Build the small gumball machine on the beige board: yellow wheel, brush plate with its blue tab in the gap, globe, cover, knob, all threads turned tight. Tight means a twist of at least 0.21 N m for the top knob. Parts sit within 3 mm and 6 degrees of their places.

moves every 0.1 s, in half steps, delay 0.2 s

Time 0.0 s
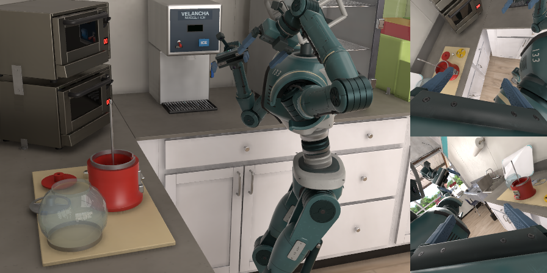C520 R528603726490507401407536512110e557670789 L542581646446573542584541536110e594585566

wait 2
L495500495502498499500
L488500489505494497500
L480502481509490496500
L473506475514486493500
L466508471516484492500e480530487
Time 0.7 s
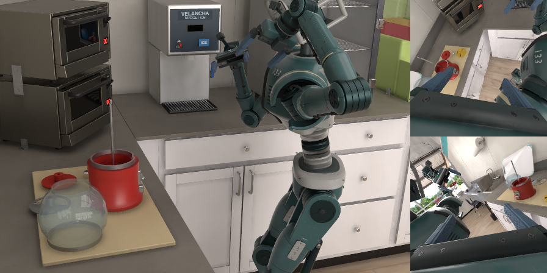C520 R528603726490507401407536512110e557670789 L540581644446573542583539540110e593586566

L458512467517482490500
L453518466518480486500
L448524467518478484500
L443530470517476481500e460538488
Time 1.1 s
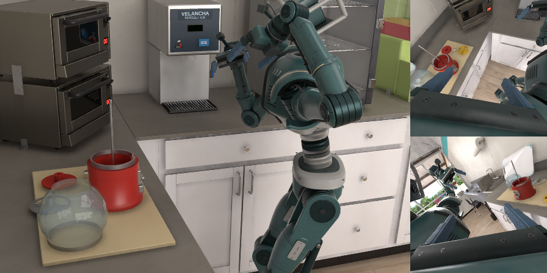C520 R528603726490507401407536512110e557670789 L532583638446571544580527554110e588592563

L441538473515476479500e452536493
L437544481513476479500e444536495
L434550490511476478500e436534499
L437554497508478477500e433532505
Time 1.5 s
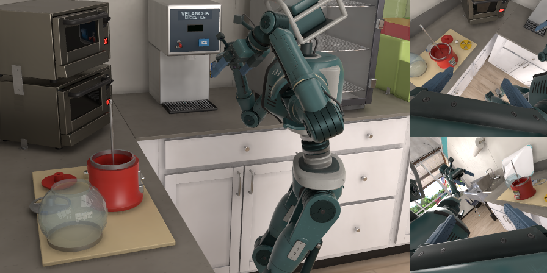C520 R528603726490507401407536512110e557670789 L518592631450574544570505571110e574603560

L439556506503478478500e430528510
Re500500500 L443556513498480481500e429518514
L448554520496482483500e434514517
Re496500501 L449552523492480484500e427506522
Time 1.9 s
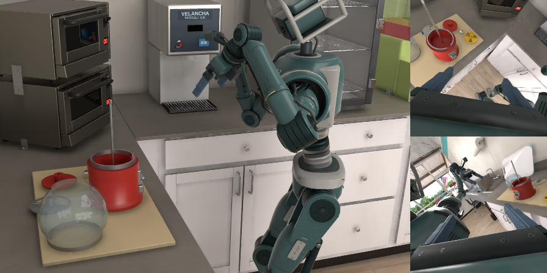C520 R528603726490507401407536512110e558670789 L506603632455580541559492580110e562608561

L455548526491482487500e436498526
L463544524490484489500e447498524
Re502500500 L470538522489486493500e451494523
L475532519489488495500e460494521
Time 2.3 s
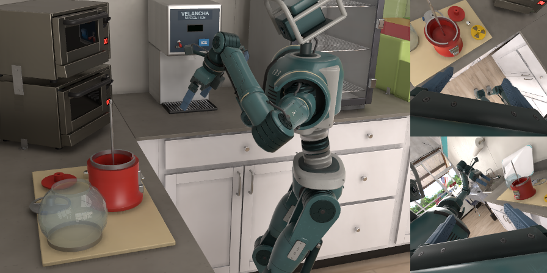C520 R528603726490507401407536512110e557670789 L495614637460586530547491588110e548610565

L479526518488490497500e467488519
L483520512490492500500
L487514509494494501500
L495508505496496499500
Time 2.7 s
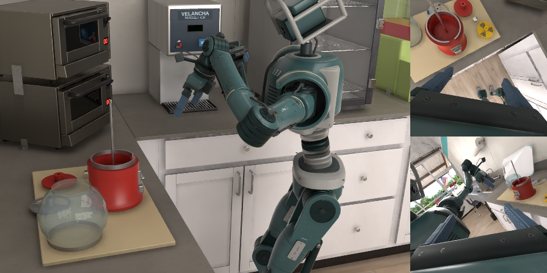C520 R528603726490507401407536512110e558670789 L490621641461590518538498593110e537608571

L498504501
hold
L500500500
hold
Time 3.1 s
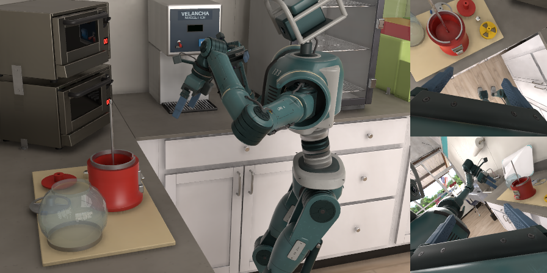C520 R528603726490507401407536512110e558670789 L489622642461591515536500593110e535608572

hold
R497502505504504499500
R491506512510510494500
R479514526519518488500
R467522542532530485500
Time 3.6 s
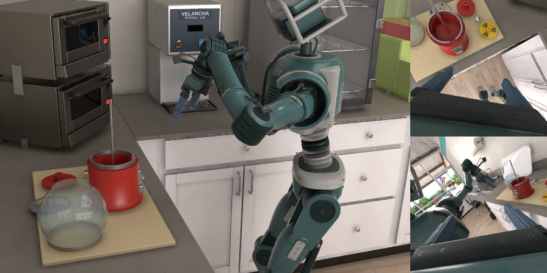C520 R527604726488509401408536515110e558670790 L489622642461591515536500593110e535608572

R460528556542540479500
R456534565549546475500e509416582
R452536571552548473500e507406576
R454534573552550473500e505400565
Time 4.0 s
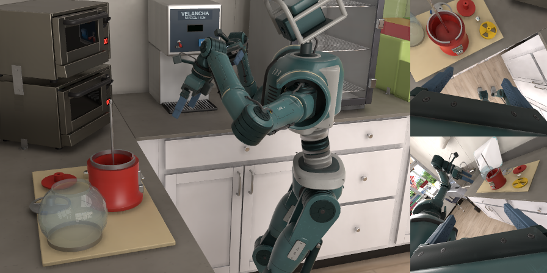C520 R520609736468537413421540546110e559660803 L489622642461591516536500593110e535608572

R457532576554550474500e512386562
R459530579554550474500e501394546
R463528576549548475500e487408521
R468524566544542478500e481424510
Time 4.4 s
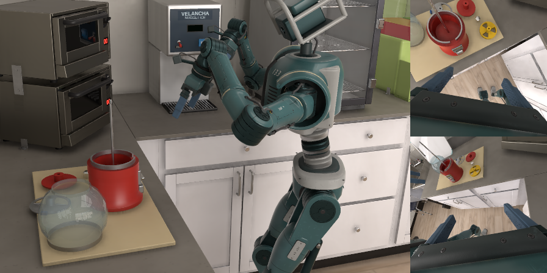C520 R510617752453574451453526584110e561638818 L489622642461591515536500593110e535608572

R475518552535532484500e486440505
R486512534521522489500e493458502
R493506519512512493500e496476501
Re500492502
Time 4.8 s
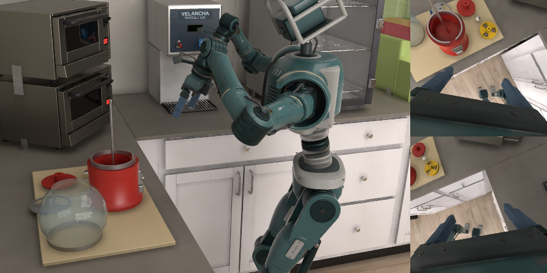C520 R503622765457590489482503598110e558621821 L489622642461591515536500593110e535608572

hold
hold
B501501501
B507504509
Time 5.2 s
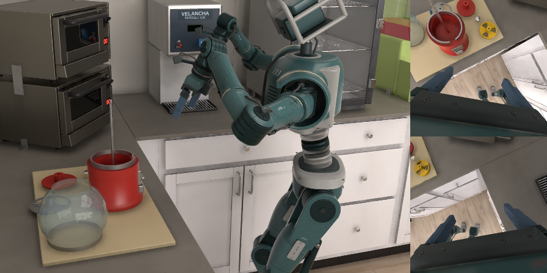C520 R503622767459591494485500599110e558617821 L489622642461591515536500593110e535608572

B517511522
B528519537
B537527550
B544532559
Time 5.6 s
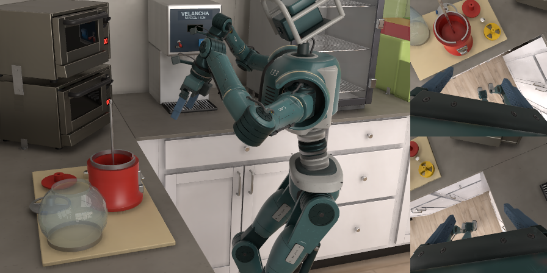C520 R495622761458591491481500598110e551617819 L487622635460591513532500595110e536608568

R499500497 B548534564
B550535566
B548535565
B544532560
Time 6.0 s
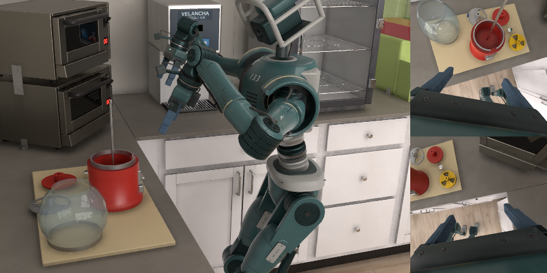C520 R463622728461591484463500593110e510618797 L478622603458591506514500599110e539608548

B537527551
B529521540
B519513526
L502498504 B508505511
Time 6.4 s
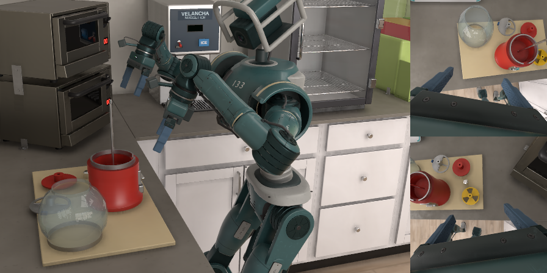C520 R439622693465591478448500585110e472618767 L475622572458591499497500600110e545608528

hold
hold
hold
hold
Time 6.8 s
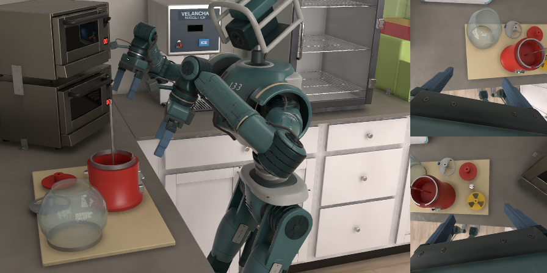C520 R436622686465591477445500583110e463617758 L476622567458591498494500600110e548608523

hold
hold
E499500
E484505
E458512
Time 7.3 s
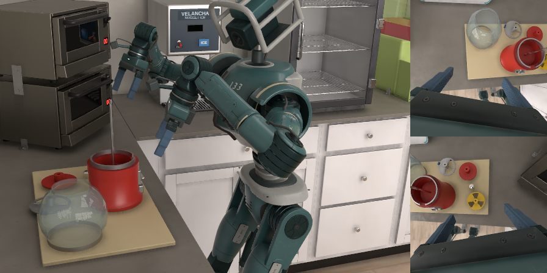C520 R436622686465591477445500583110e464617759 L476622567458591498494500600110e548608523

E433520
E425522
E441517
hold
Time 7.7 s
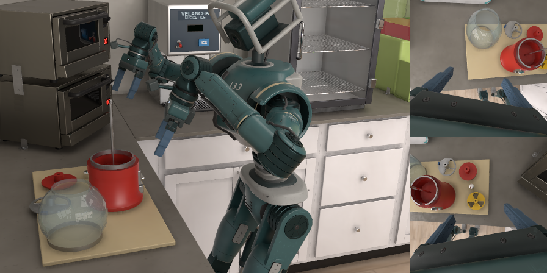C520 R436622686465591477445500583110e463618759 L476622567458591498494500600110e548608523

hold
hold
hold
hold
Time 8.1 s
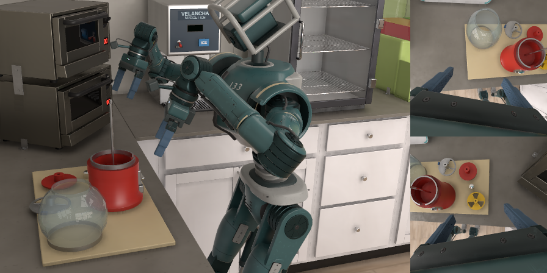C520 R436622686465591477445500583110e463618759 L476622567458591498494500600110e548608523

hold
R500502500500500500460
R497512497499496502460e510500514
R494528492497488503460e523500527
R490552484492478504460e535510535
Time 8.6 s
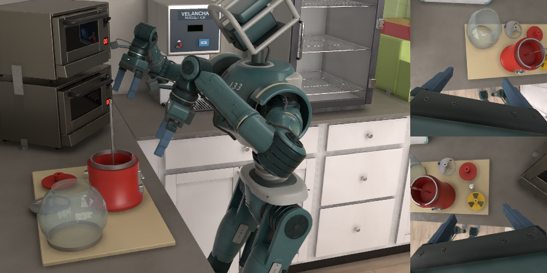C520 R436623686465591477445500583099e463618759 L476622567458591498494500600110e548608523

R486576479489470507464e542532537
R483596475489462509500e547536537
R482608471488456511500
R483610469485456512500
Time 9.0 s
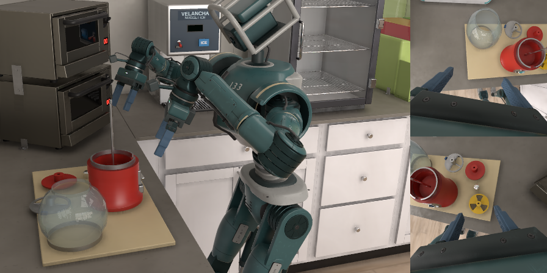C520 R434636682467588465430502572063e470620765 L476622567458591498494500600110e548608523

R482610471485456512500
R484602473488460511500
R487588477489466509500
R490564484492474506500
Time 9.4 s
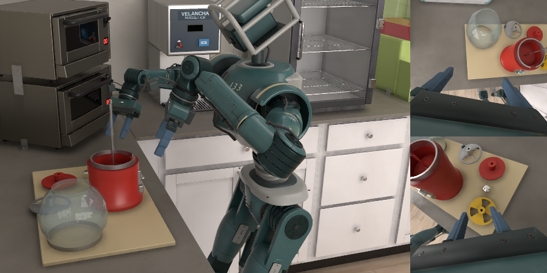C520 R430660676475581447411502545050e478627771 L476622567458591498494500600110e547608523

R494538492494484504500
R497518495
hold
hold
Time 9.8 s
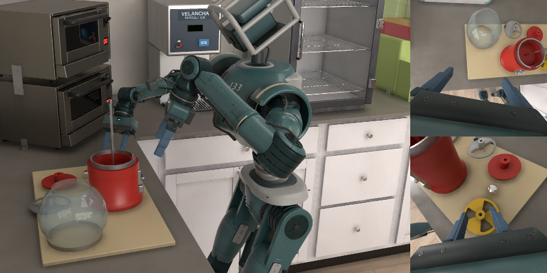C520 R428672673481577438404500529050e480632770 L476622567458591498494500600110e547608523

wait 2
R499508496
R498520493501498498500
R499532491
R498538493
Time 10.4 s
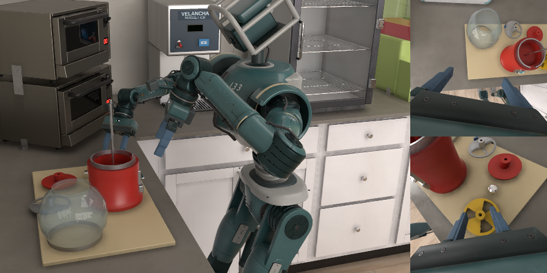C520 R428673672481577438404500529050e479633770 L476622567458591498494500600110e547608523

R499534496
R498524499
R500512500
R500504500
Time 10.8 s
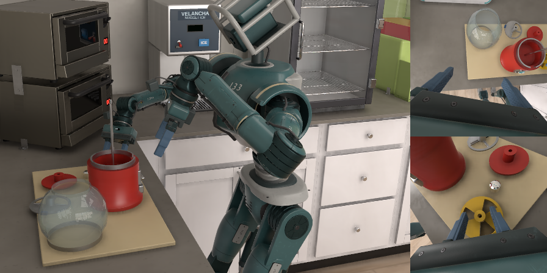C520 R428680671483577438404501528050e479636768 L476622567458591498494500600110e547608523

hold
hold
R500500500500500500460
R500500500500500500460
R500500500500500500460
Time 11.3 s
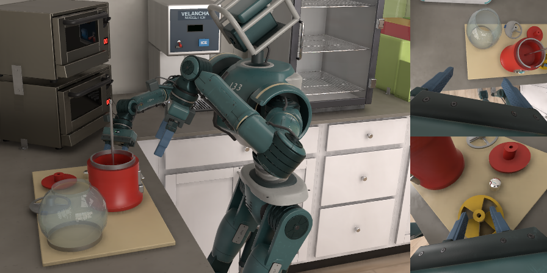C520 R428681671482577438404501528050e479637768 L476622567458591498494500600110e547608523

R500500500500500500460
hold
hold
hold
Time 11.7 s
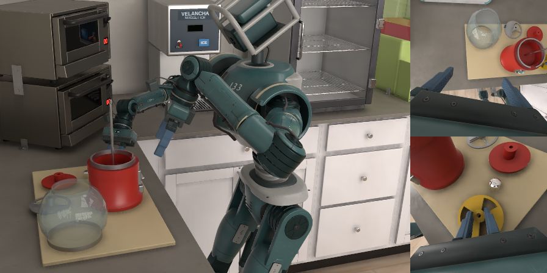C520 R428681671482577438404501528025e479637768 L476622567458591498494500600110e547608523

hold
R500482500
R501460498
R502428494
R501400490
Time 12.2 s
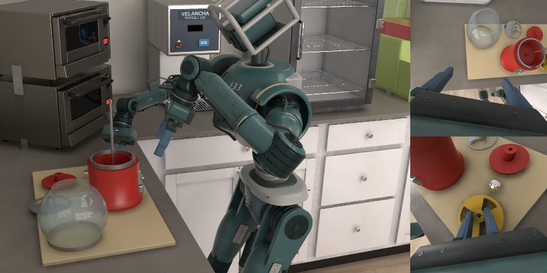C520 R428679671482577438404501529025e479636768 L476622567458591498494500600110e547608523

R503384484
R505378478
R506376475498500499500
R506376475
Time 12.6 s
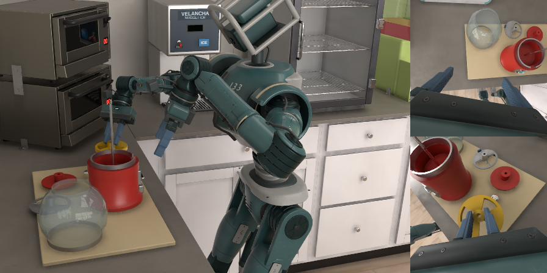C520 R429657668482577439404501528025e475632767 L476622567458591498494500600110e547608523

R504376476
R504376476e447458451
R504378476
R506380475
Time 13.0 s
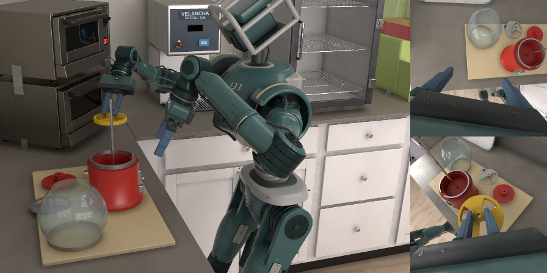C520 R430630663482577438404501528025e465627758 L476622567458591497494500600110e547608523

R508386463
R511400447
R514430425
R517460411
